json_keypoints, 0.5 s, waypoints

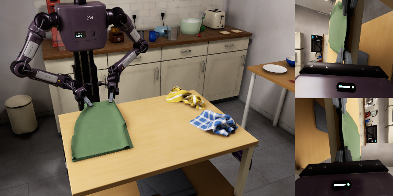R 340 -49 829, 87 34 -35, 37 0 93, 7. L 340 75 831, 88 -34 -34, -36 0 -93, 5. Base. Camera 1718 -237 1597, -82 33 -47, 37 93 0
{"right": {"points": [235.1, -90.3, 871.2, 334.7, -49.0, 816.7, 344.6, -49.0, 841.3]}, "left": {"points": [235.1, 115.6, 871.5, 335.8, 74.9, 819.0, 344.9, 75.0, 842.2]}, "base": [0.0, 0.0, 0.000]}

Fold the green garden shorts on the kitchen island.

{"right": {"points": [235.9, -90.3, 882.1, 331.9, -49.1, 821.7, 343.0, -49.0, 844.9]}, "left": {"points": [236.7, 116.2, 883.2, 333.6, 74.9, 824.8, 342.3, 74.8, 842.7]}, "base": [0.2, 0.2, 0.000]}
